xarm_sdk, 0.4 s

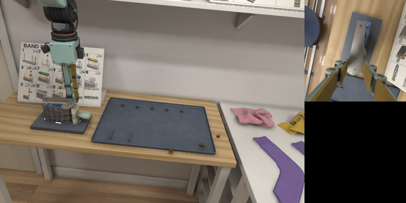R 693 -49 155, 0 -1 -100, 99 13 0, 41. Base. Camera -104 -395 644, 86 1 -52, 6 -100 8
arm.set_servo_cartesian([693.1, -49.3, 155.4, -180.0, 0.8, 97.3])
arm.set_gripper_position(198)
base.move(0.0, 0.0, 0.0)

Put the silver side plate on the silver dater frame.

arm.set_servo_cartesian([697.1, -37.0, 146.2, -180.0, 0.2, 90.0])
arm.set_gripper_position(151)
